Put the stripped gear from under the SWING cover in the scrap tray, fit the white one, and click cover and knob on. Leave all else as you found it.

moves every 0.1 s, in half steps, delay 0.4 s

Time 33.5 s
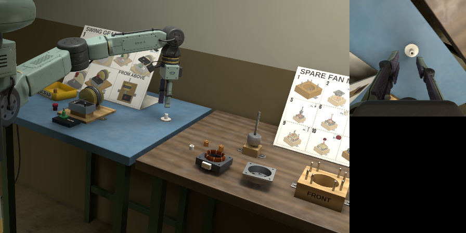C519 R502616619500600500526500404037e422571580

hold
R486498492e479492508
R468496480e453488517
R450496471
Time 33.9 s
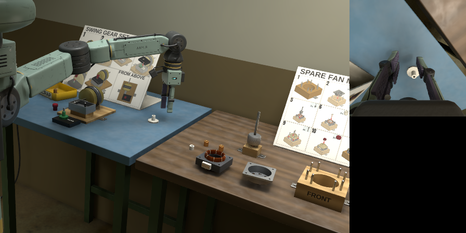C519 R502618618500600500526500404037e421572580

R445498467
R452502471
R468504480498500501500
R484506489
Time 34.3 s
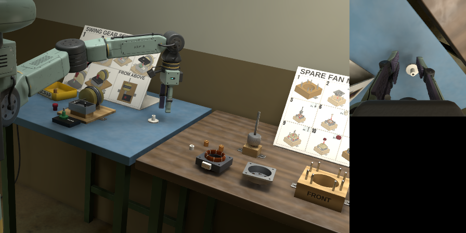C519 R498617615500600501526501404037e413570583

hold
hold
hold
R500510500500500500495
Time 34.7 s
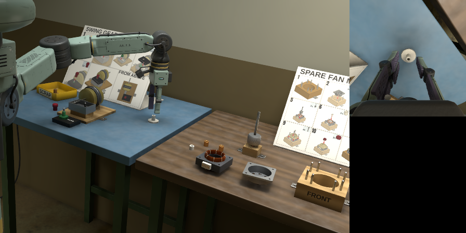C519 R490618610500600501527501404037e404570585

R500520500500500500489
R498524499
R500524500500500500492
R499518502
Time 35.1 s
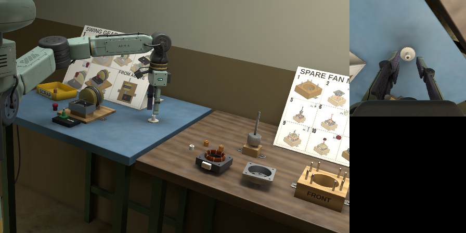C519 R490618610500600500527500404037e403571586

R500512500e500496500
Re498494499
R500500500
hold
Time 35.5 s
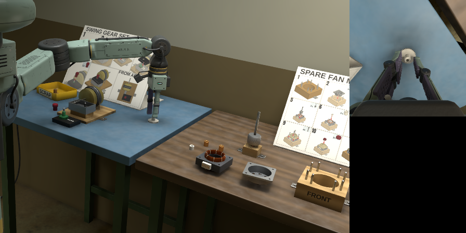C519 R490623610500600500527500404024e403574586

R500500500500500500476
R500500500
hold
hold
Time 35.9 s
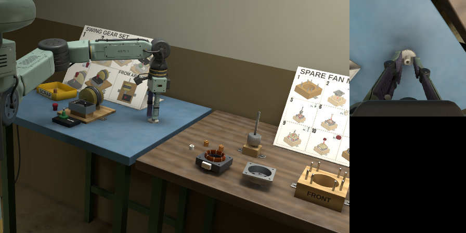C519 R489624610500600500527500404024e403573586

hold
hold
hold
hold
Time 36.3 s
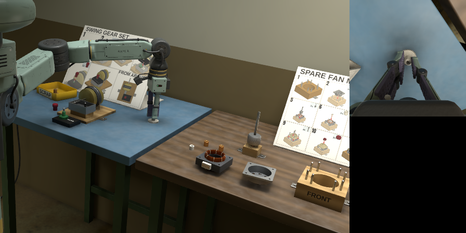C519 R489624610500600500526500404013e403573586

hold
hold
R482494497
R462486495
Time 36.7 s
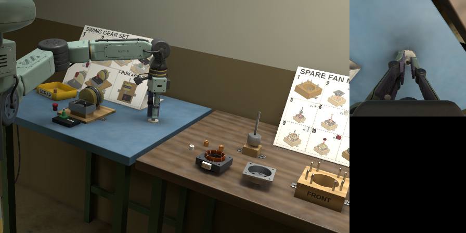C519 R489624610500600500526500404012e403573586

R433474493
R414466489e415480504
R400464485e400480500
R396462484e402482494
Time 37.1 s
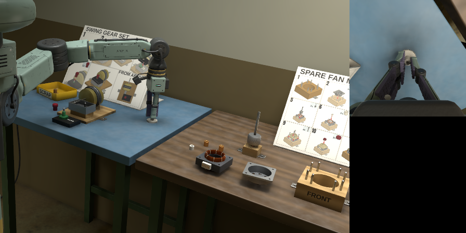C519 R486623609500600501526501404011e399572587

R396464486e403484488
R396464486e405486482
R396466486e406490478
R394466485e407484470
